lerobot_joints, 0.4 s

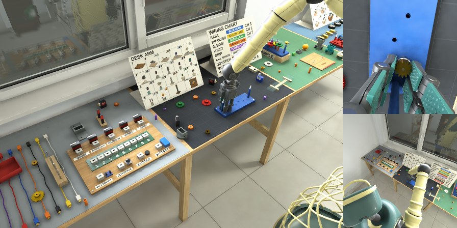R joints 112 -7 23 87 -38 -32 -23, 755 49 33, 0 -1 -100, -95 31 0, 23. Torso joints 704. Base. Camera 101 1056 1017, 55 -51 -66, -68 -73 0
{"j1.pos": 111.6, "j2.pos": -7.3, "j3.pos": 23.0, "j4.pos": 87.2, "j5.pos": -38.3, "j6.pos": -31.8, "j7.pos": -22.7, "grip.pos": 20, "t1.pos": 703.8, "forward.pos": 0.0, "left.pos": 0.0, "turn_left.pos": 0.0}

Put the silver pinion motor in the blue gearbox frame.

{"j1.pos": 111.6, "j2.pos": -7.4, "j3.pos": 23.0, "j4.pos": 87.2, "j5.pos": -38.3, "j6.pos": -31.7, "j7.pos": -22.6, "grip.pos": 33, "t1.pos": 703.7, "forward.pos": 0.0, "left.pos": 0.0, "turn_left.pos": 0.0}
